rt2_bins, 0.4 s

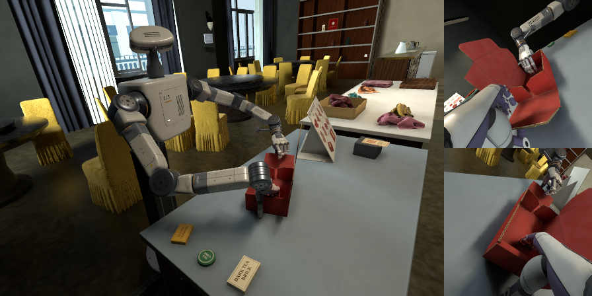R 588 -97 19, 2 -4 -100, -8 100 -4, 96, tips 15 -12 123, 21 106 124, 4 107 125, -13 107 122, -28 103 103. L 549 236 60, 20 -34 -92, -43 81 -39, 28, tips 16 -18 107, 16 -76 108, 7 -44 74, -10 -40 66, -22 -39 60. Base. Camera 830 -784 597, -47 79 -40, 87 48 -8

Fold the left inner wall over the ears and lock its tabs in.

0 128 128 128 128 128 128 0 128 128 128 128 128 128 128 128 128 128 128 128 128 128 128 133 94 167 120 123 128 181 127 129 127 128 128 128 128 128 128 128 128 128 128 128 128 128 128 128
